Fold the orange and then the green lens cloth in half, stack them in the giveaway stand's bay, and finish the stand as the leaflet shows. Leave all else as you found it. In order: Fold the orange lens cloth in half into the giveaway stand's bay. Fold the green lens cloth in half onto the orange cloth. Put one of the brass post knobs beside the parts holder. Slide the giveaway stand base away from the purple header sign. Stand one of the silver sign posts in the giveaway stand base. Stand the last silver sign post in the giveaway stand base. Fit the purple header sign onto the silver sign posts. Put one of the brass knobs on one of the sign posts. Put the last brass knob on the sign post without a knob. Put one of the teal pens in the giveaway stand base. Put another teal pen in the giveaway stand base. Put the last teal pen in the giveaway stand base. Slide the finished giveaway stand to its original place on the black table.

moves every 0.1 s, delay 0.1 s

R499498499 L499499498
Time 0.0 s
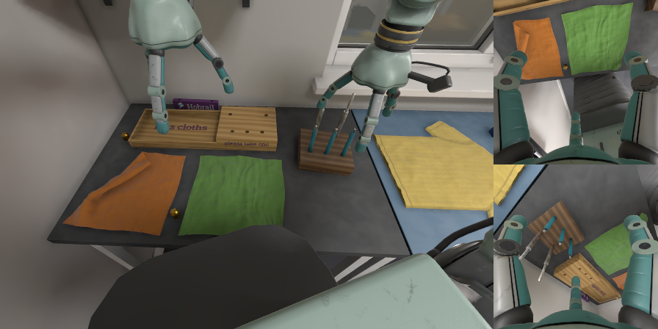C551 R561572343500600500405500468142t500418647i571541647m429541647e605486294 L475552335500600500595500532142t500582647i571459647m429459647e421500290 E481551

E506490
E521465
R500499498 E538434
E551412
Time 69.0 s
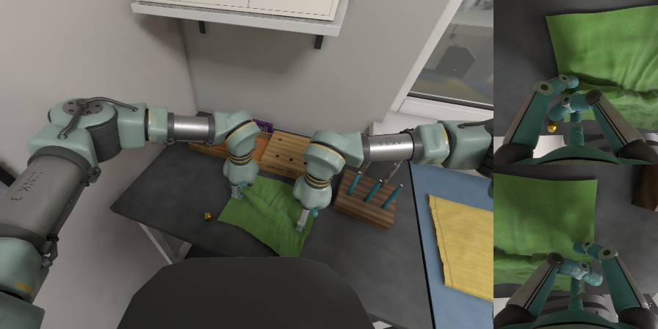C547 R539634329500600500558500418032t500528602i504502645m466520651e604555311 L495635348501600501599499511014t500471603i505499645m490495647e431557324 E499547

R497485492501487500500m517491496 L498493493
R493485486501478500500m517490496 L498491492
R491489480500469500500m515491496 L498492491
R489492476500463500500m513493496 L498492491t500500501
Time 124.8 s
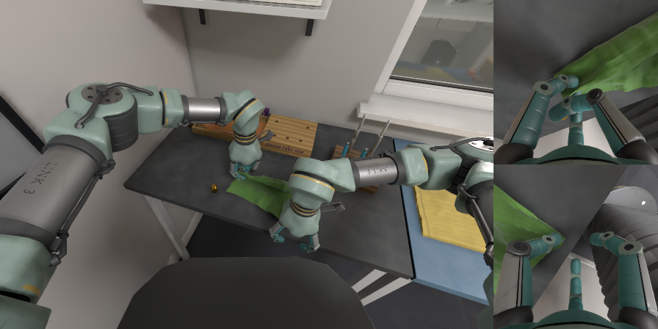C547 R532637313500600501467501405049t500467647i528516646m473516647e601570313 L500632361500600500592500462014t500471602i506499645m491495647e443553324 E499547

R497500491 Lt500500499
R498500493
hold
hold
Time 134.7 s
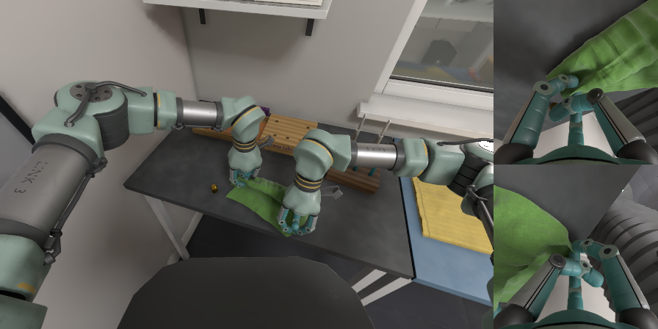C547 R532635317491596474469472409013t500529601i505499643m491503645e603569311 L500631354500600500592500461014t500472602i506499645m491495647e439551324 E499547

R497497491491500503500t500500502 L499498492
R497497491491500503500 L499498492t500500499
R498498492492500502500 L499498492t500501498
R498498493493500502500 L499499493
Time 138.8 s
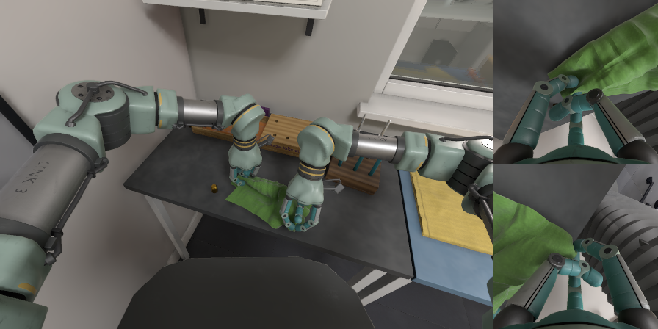C547 R533631319486591460471458414012t500528601i507499644m492502645e603569311 L500631356500600500592500461014t500471603i506499645m491495647e440551325 E499547

R503501511 L499499509t500500499
R502500506 Lt500501498
hold
Rt500500499
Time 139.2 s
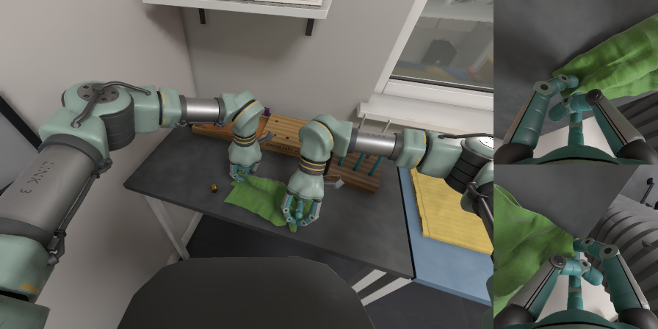C547 R534632322486591460471457414013t500529603i507500644m492502645e603568311 L500631359500600500592500461014t500472601i506499645m491495647e442551325 E499547

Rt500499498
Lt500500501
Lt500499502
R499498499498500501500
R499498498493500502500t500500501
R498498496487500504500t500501502
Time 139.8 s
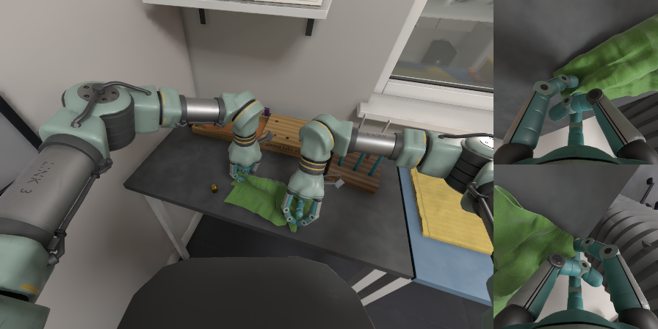C547 R534632322486590459471457415012t500528601i507500644m492502645e603568311 L500631360500600500592500461014t500471603i506499645m491495647e442551325 E499547

R497497494482500506500 Lt500501499
R497497493478500508500 Lt500501498
R496497492477500508500
R497498492478500508500t500500499
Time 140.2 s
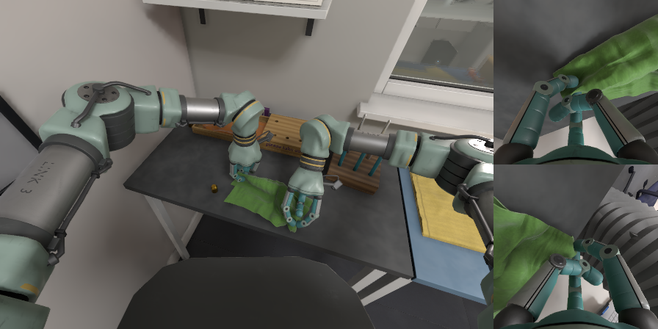C547 R534631320480579442474438425013t500529603i507500644m492502645e600570312 L500631360500600500592500461013t500472601i506499645m491495647e442551325 E499547

R497498493480500507500t500499498
R497497494485500505500 Lt500500501
Lt500499502
hold
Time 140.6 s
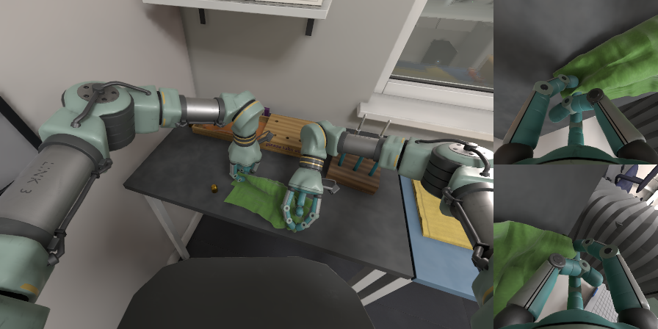C547 R533631318475563426480422440012t500528601i507500644m492502645e596573313 L500631360500600500592500461013t500472601i506499645m491495647e442551324 E499547

Rt500500501
Rt500501502
Lt500501499
Lt500501498
hold
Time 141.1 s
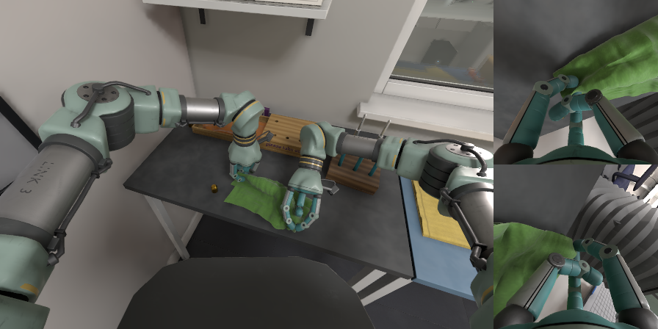C547 R533631317475562425480421442013t500528603i507500644m492501644e596574314 L500631360500600500592500461014t500471602i506499645m491495647e442551325 E499547

R499496499t500500499
R499495498t500499498
R499494498 Lt500500501
R499494498 Lt500499502
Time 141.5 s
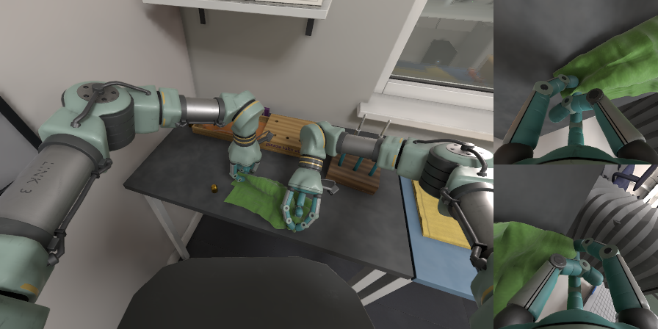C547 R533630317475562426480421442013t500528602i507499644m492501644e596574314 L500631360500600500592500461013t500472601i506499645m491495647e442551324 E499547

R499494498
Rt500500501
Rt500501502
Lt500501499
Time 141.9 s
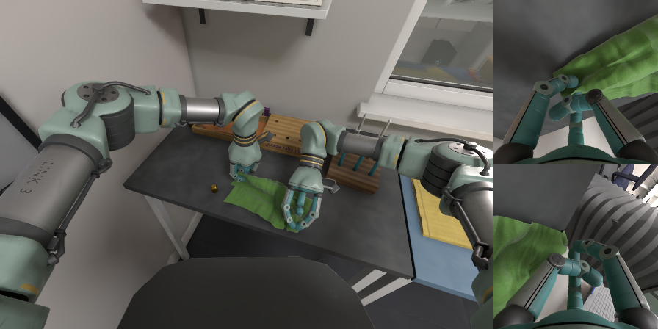C547 R533629317475562425480421442011t500528601i506500644m494501644e596573313 L500631359500600500592500461014t500471603i506499645m491495647e442551324 E499547

Lt500501498
hold
Rt500500499
R501496499t500499498
R503490499 Lt500500501
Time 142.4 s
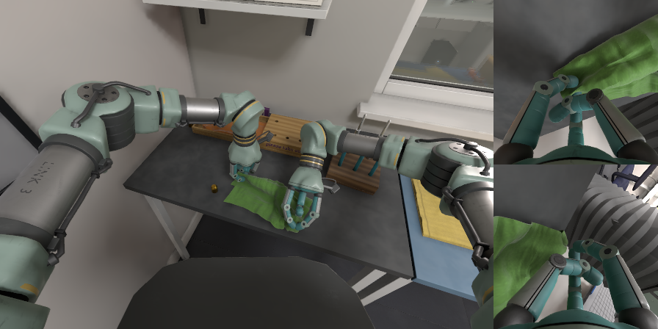C547 R533629317475562425480421442011t500529602i506500644m494501644e596573314 L500631360500600500592500461013t500472601i506499645m491495647e442551325 E499547

R508481499 Lt500499502
R513470499
R517463499501502501500t500500501
R519460499503504504500t500501502
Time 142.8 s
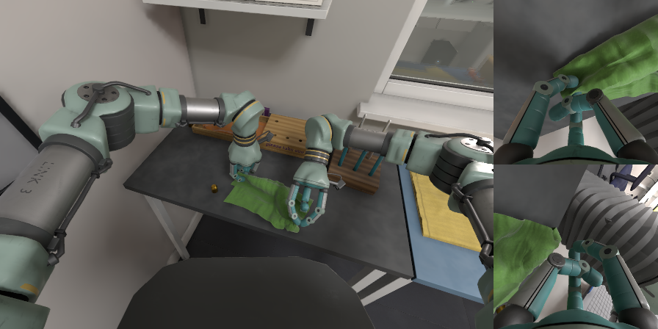C547 R536623317475562426480421441011t500528601i506500644m494501644e599570313 L500631360500600500592500461014t500471603i506499645m491495647e442551324 E499547

R517465499506509508500 Lt500500499
R515472499511515513500 Lt500501498
R512481498515521518500
R510487498519526522500t500500499
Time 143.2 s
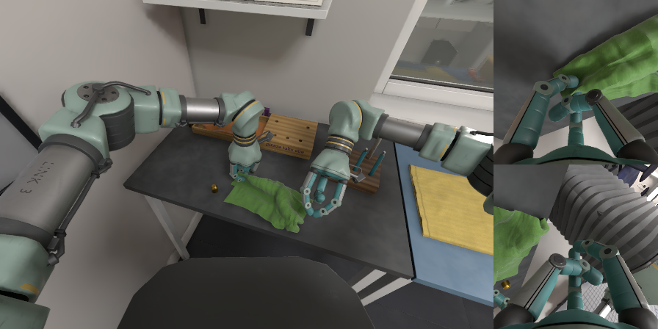C547 R541612318461565435481425437011t500529603i506500644m494501644e610565307 L500631360500600500592500461014t500472601i506499645m491495647e442551325 E499547

R508490498520528524500t500499498
R507491498521529525500 Lt500500501
R506491498521530526500 Lt500499502
R506491498522530526500
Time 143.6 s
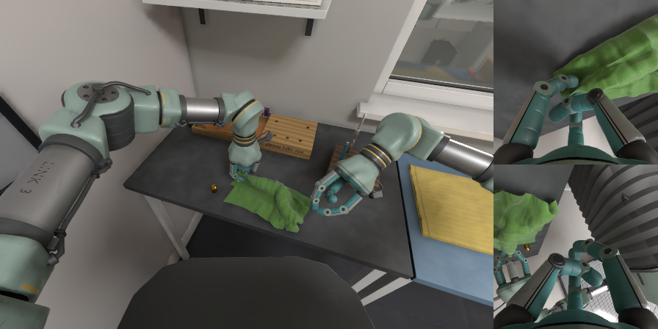C547 R543609318428560466479435427011t500528601i506500644m494501644e628570287 L500631360500600500592500461013t500472601i506499645m491495647e441551325 E499547

R506491499522530526500t500500501
R505491499522530525500t500501502
R505493500520529524500 Lt500501499
R504494500518526521500 Lt500501498
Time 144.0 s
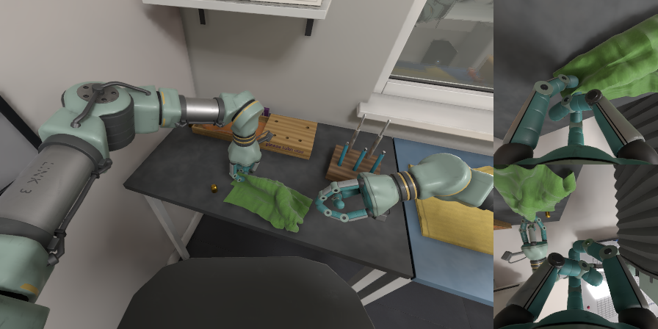C547 R544606319408539507471446421011t500528602i506500644m494501644e640571263 L499631360500600500592500461014t500471603i506499645m491495647e441552325 E499547

R504496500516524518500
R503497500515522517500t500500499e502515469
R503498500514521517500t500499498
R503498500514520517500e492539467 Lt500500501
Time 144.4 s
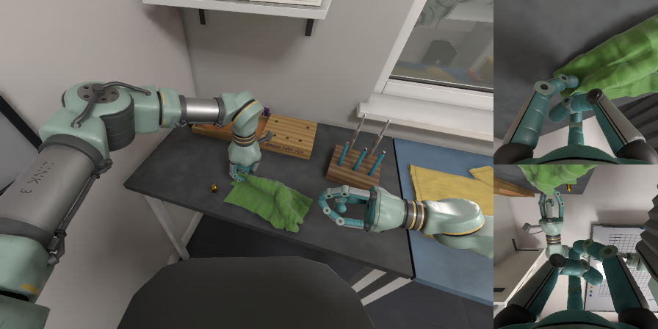C547 R545604320408514536462453420011t500529602i506500644m494501644e643573249 L499631360500600500592500461013t500472601i506499645m491495647e441552325 E499547

R499498498514520516500 Lt500499502
R493498495514520516500
R482500491511518514500t500500501
R469502487508513509500t500501502
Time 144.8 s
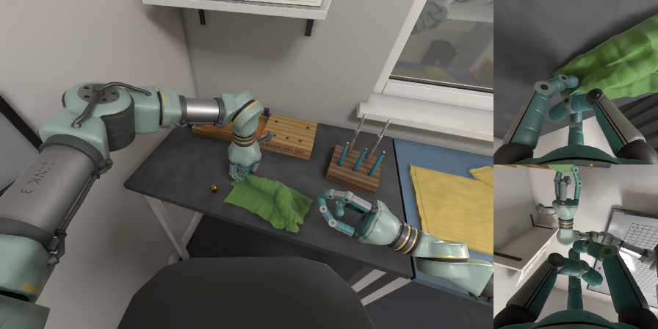C547 R545604321417491555453458422011t500528601i506500644m494501644e640589239 L500632360500600500592500461014t500471603i506499645m491495647e442553325 E499547

R460504484505507505500 Lt500501498
R456507483
R461512485
R471517489500500500500t500500499 L500499499
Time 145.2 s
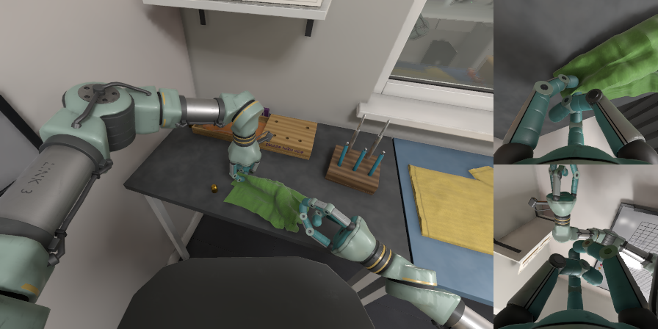C547 R533606317423483561449459424011t500529603i506500644m494501644e627609229 L500632360500600500592500462013t500472601i506499645m491495647e442553325 E499547

R482519493t500499498
R491518496 Lt500500501
R496513497
Lt500499501
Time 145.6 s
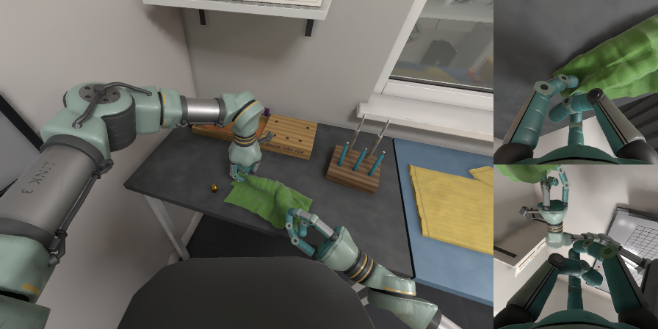C547 R528612314423482561449459424011t500528601i506500644m494501644e621616228 L500632360500600500592500461013t500472601i506499645m491495647e442553325 E499547

Rt500500501
Rt500501502
Lt500500499
hold
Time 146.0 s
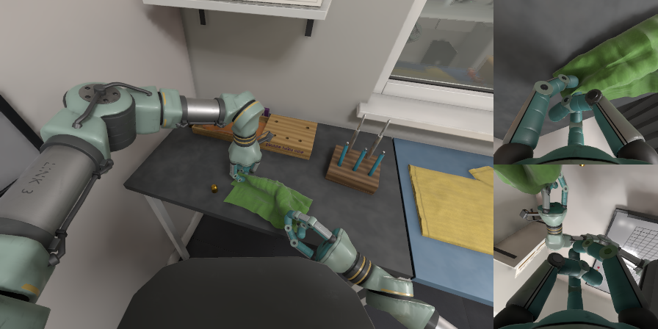C547 R527613314423483561449459424011t500528602i506500644m494501644e621616227 L500632360500600500592500461014t500471602i506499645m491495647e442553325 E499547

R500499500
R500502500t500500499
R500507500t500499498
R499514499 Lt500500501
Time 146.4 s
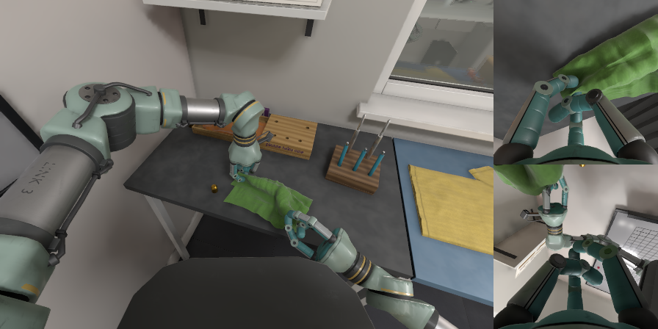C547 R528614314423483561449459424011t500529602i506500644m494501644e621616227 L500632360500600500592500461014t500471601i506499645m491495647e442553325 E499547

R499520499
R499525499 Lt500500501
R499526499t500500501
R499522499
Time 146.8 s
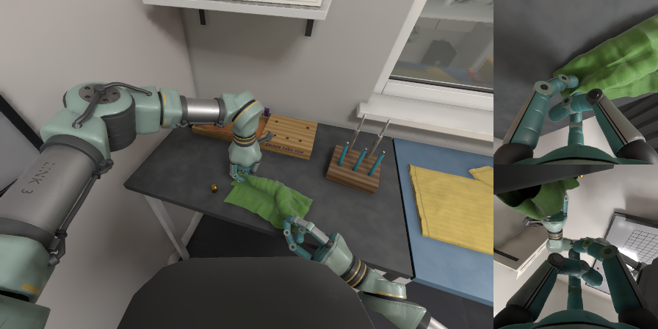C547 R528621314423483561449459424011t500528601i506500644m494501644e619618227 L500632360500600500592500461014t500472602i506499645m491495647e442553325 E499547

R499516499 Lt500500499
hold
hold
Rt500500499
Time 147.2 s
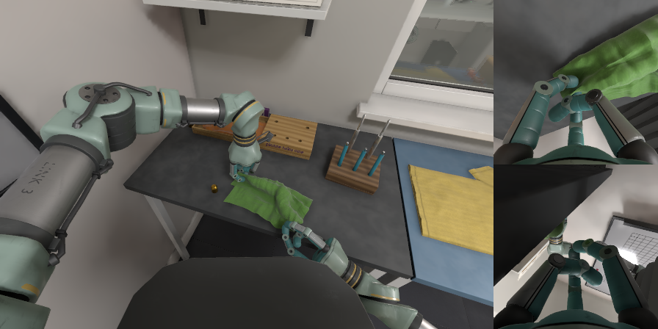C547 R527626314423483561449459424011t500528602i506500644m494501644e617620226 L500632360500600500592500462014t500471601i506499645m491495647e442553325 E499547

hold
Rt500500499 Lt500500501
hold
R499499497
R497499493t500500501
R495500487t500500502
R492500479 Lt500500499
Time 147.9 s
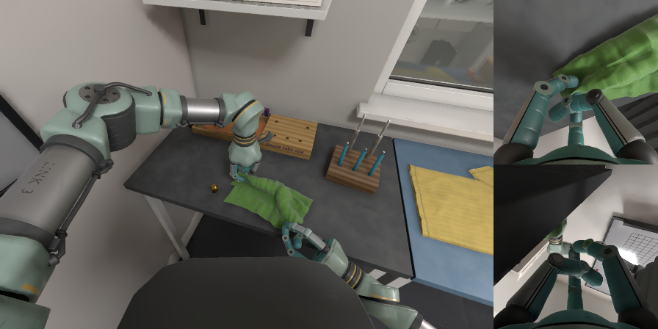C547 R527626314423483561449458424011t500528601i506500644m494501644e617620226 L500632360500600500592500462014t500472602i506499645m491495647e442553325 E499547

R491503475
R491507474e495501483
R492512478t500500499e494502487
R494517484t500500498e494504492
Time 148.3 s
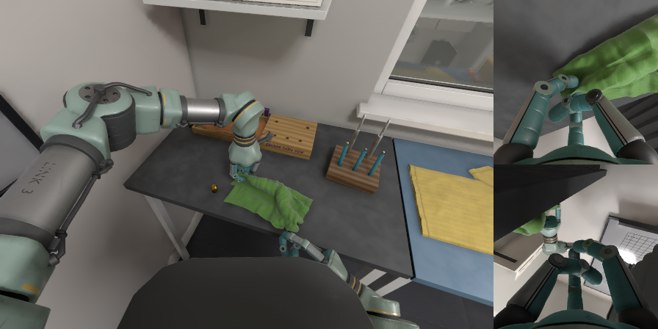C547 R525628307423483561449459424011t500528603i506500644m494501644e616620220 L500632360500600500592500461014t500471601i506499645m491495647e442553325 E499547

R496519490e493505496 Lt500500501
R498516494e494504499
R498511497
Rt500500501
